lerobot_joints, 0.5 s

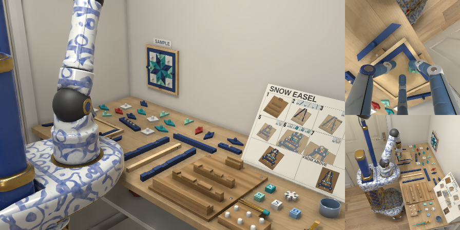R joints -24 26 35 127 -27 33 -34, 271 292 82, 1 1 -100, -39 92 1, 32, tips 0 -24 146, 21 12 147, -21 12 146. Torso joints 533. Base. Camera -516 -963 696, 67 64 -37, 69 -72 0
{"j1.pos": -24.0, "j2.pos": 25.7, "j3.pos": 34.6, "j4.pos": 127.3, "j5.pos": -26.9, "j6.pos": 33.0, "j7.pos": -34.2, "grip.pos": 23, "thumb_x.pos": 0.0, "thumb_y.pos": -24.2, "thumb_z.pos": 146.2, "index_x.pos": 20.9, "index_y.pos": 11.6, "index_z.pos": 146.9, "middle_x.pos": -21.1, "middle_y.pos": 12.0, "middle_z.pos": 146.5, "t1.pos": 533.1, "forward.pos": 0.0, "left.pos": 0.0, "turn_left.pos": 0.0}

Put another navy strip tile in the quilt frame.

{"j1.pos": -13.2, "j2.pos": 23.3, "j3.pos": 29.5, "j4.pos": 135.1, "j5.pos": -25.6, "j6.pos": 26.2, "j7.pos": -36.2, "grip.pos": 23, "thumb_x.pos": 0.0, "thumb_y.pos": -24.8, "thumb_z.pos": 146.8, "index_x.pos": 21.1, "index_y.pos": 11.6, "index_z.pos": 146.9, "middle_x.pos": -21.4, "middle_y.pos": 12.4, "middle_z.pos": 146.2, "t1.pos": 533.1, "forward.pos": 0.0, "left.pos": 0.0, "turn_left.pos": 0.0}
